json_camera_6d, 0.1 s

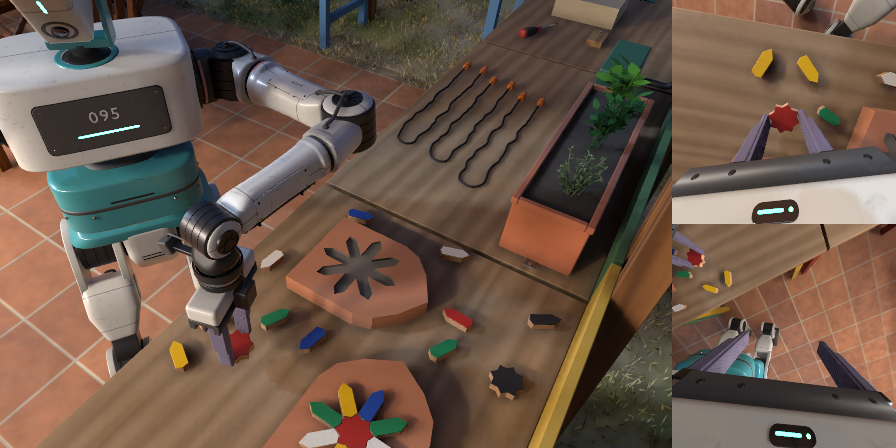R -539 -18 674, -1 72 70, -92 26 -29, 128. L -165 193 854, -1 72 69, 30 -66 69, 53. Base. Camera 1620, 1 -72 -70
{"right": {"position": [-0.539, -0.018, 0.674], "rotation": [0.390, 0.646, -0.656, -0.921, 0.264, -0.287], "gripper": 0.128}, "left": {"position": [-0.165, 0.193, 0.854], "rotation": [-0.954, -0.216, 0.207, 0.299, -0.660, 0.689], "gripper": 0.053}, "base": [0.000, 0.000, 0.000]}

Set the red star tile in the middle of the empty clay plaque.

{"right": {"position": [-0.539, -0.018, 0.674], "rotation": [0.390, 0.646, -0.656, -0.921, 0.263, -0.287], "gripper": 0.128}, "left": {"position": [-0.133, 0.152, 0.854], "rotation": [-0.975, -0.164, 0.152, 0.223, -0.676, 0.703], "gripper": 0.044}, "base": [0.000, 0.000, 0.000]}
